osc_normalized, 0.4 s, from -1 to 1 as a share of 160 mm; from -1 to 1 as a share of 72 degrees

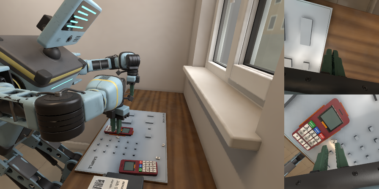R 447 -58 55, 0 0 -100, 92 -40 0, 18. L 463 271 114, 0 0 -100, 2 100 0, 3. Base. Camera 613 -682 460, -8 94 -34, 99 10 4

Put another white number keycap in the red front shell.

[0.021, -0.020, -0.003, 0.001, 0.002, -0.154, 0.68, 0.000, 0.000, 0.000, 0.000, 0.000, 0.000, 0.89, 0.000, 0.000, 0.000]
